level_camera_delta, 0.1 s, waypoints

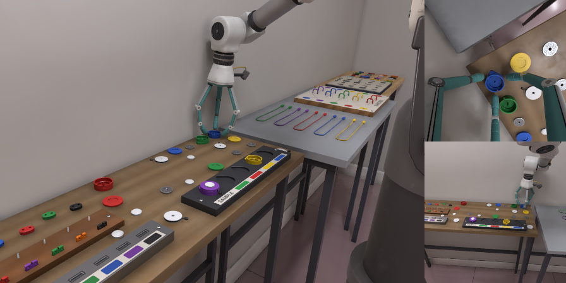R 27 352 1031, -5 100 4, -5 3 -100, 49, tips 0 -32 199, 27 16 199, -27 15 200. Base. Camera 374, 2 35 93, 100 -6 0

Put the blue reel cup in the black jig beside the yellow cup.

R500505500500500500498t500502500i498498500m502499500 B500499500
